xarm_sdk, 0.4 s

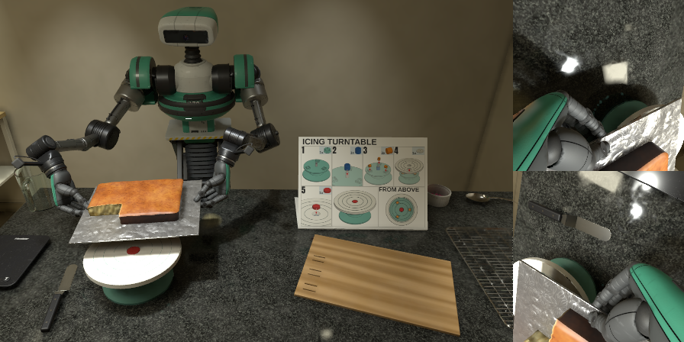R 682 -275 167, 41 88 -23, 17 -32 -93, 0, tips 15 44 123, 17 58 125, 4 54 126, -12 50 121, -27 50 109. L 673 39 169, 54 -81 -21, -12 -33 94, 0, tips 16 -42 123, 19 -56 126, 4 -53 125, -12 -48 121, -28 -52 109. Base. Camera 1645 139 787, -88 6 -48, 7 100 0
right.set_servo_cartesian([681.7, -274.5, 166.6, -104.0, -16.5, -21.1])
right.set_gripper_position(0)
right.move_thumb(14.7, 44.2, 122.9)
right.move_index(16.7, 58.2, 125.4)
right.move_middle(4.1, 54.2, 126.0)
right.move_ring(-12.1, 50.0, 120.9)
right.move_little(-26.8, 50.4, 108.5)
left.set_servo_cartesian([673.0, 39.2, 169.3, 102.8, -15.8, 30.4])
left.set_gripper_position(0)
left.move_thumb(15.7, -42.2, 123.4)
left.move_index(19.2, -56.3, 125.5)
left.move_middle(4.4, -52.7, 124.6)
left.move_ring(-11.9, -48.5, 120.9)
left.move_little(-27.9, -51.7, 109.5)
base.move(0.0, 0.0, 0.0)

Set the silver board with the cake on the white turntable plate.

right.set_servo_cartesian([681.3, -275.0, 167.5, -104.0, -16.5, -21.1])
right.move_thumb(10.8, 66.2, 111.9)
right.move_index(19.4, 36.0, 115.6)
right.move_middle(4.7, 45.5, 121.7)
right.move_ring(-11.8, 46.4, 119.3)
right.move_little(-26.7, 50.3, 108.5)
left.set_servo_cartesian([672.6, 39.7, 170.2, 102.8, -15.8, 30.4])
left.move_thumb(12.8, -68.5, 109.4)
left.move_index(20.0, -35.1, 115.5)
left.move_middle(4.9, -44.4, 120.2)
left.move_ring(-11.3, -44.8, 119.2)
left.move_little(-27.6, -52.1, 109.4)
base.move(62.3, -2.1, -0.1)
